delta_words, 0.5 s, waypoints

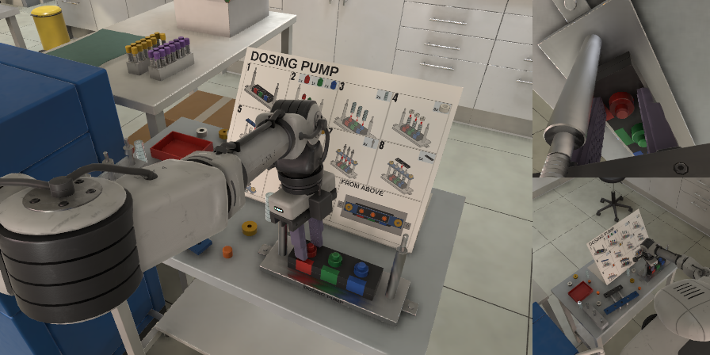R 66 524 497, 13 98 -13, 69 1 72, 31. Base. Camera 579, -1 61 79, 100 1 0

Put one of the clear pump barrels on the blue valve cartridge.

R up 23 tipaway 0 open 5 B500500500
